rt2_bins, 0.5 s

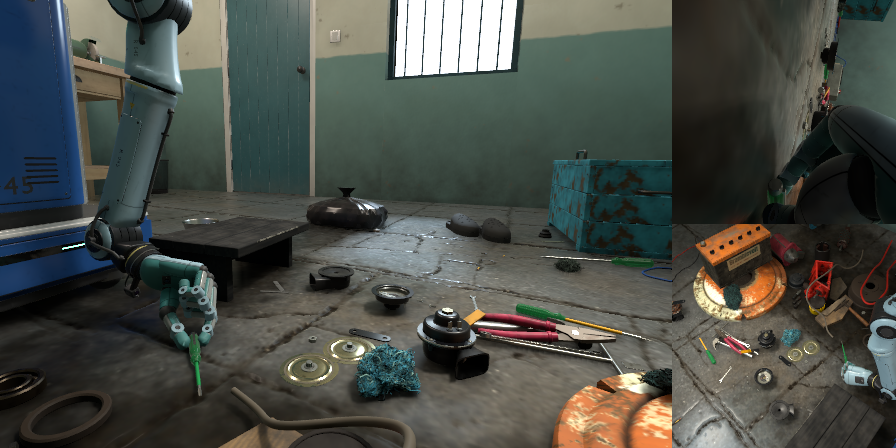R 683 32 14, 59 -59 -54, 71 71 0, 1, tips 18 43 148, 20 70 149, 8 54 75, -12 51 67, -26 50 61. Camera 1098 -410 308, -35 92 -17, 94 35 1

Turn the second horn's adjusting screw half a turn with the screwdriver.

0 131 129 162 130 130 126 255 128 128 128 128 128 128 128 128 128 128 128 128 128 128 128
